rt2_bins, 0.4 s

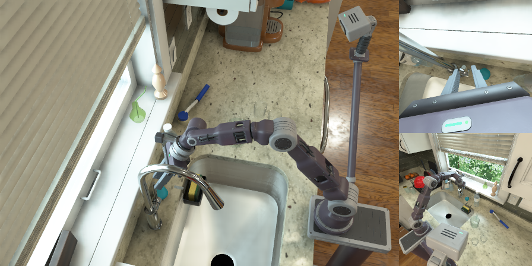R 691 54 194, 47 30 -83, 41 -91 -10, 32. Camera 372 629 1288, 17 -58 -80, -97 -23 -4

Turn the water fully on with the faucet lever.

0 142 138 102 128 128 128 180
